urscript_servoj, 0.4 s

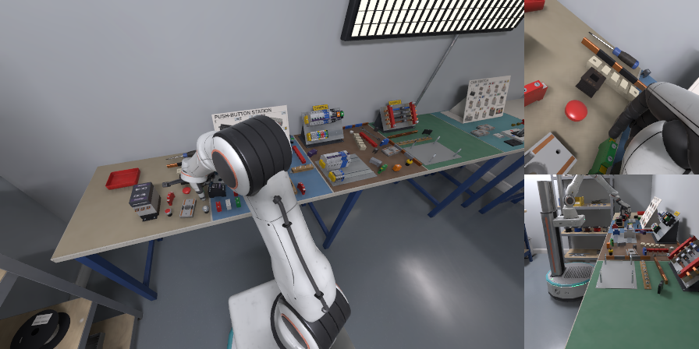R joints -23 26 109 -59 21 67, 667 215 889, 0 0 -100, 100 -3 0, 40, tips 22 24 176, 22 109 178, 8 61 106, -14 57 94, -30 55 85. Torso joints 518. Base. Head -19 45. Camera 19 131 1587, 67 -23 -71, -32 -95 0
servoj([-0.3957, 0.4516, 1.8937, -1.0294, 0.3623, 1.1653])
rq_move(181)
set_thumb([0.022, 0.024, 0.176])
set_index([0.022, 0.109, 0.178])
set_middle([0.008, 0.061, 0.106])
set_ring([-0.014, 0.057, 0.094])
set_little([-0.030, 0.055, 0.085])
set_torso([0.518])
set_base([0.000, 0.000, 0.0000])
set_head([-0.3290, 0.7840])

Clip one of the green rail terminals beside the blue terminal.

servoj([-0.3973, 0.4635, 1.9005, -1.0867, 0.3495, 1.2336])
set_middle([0.008, 0.062, 0.106])
set_head([-0.3272, 0.7840])
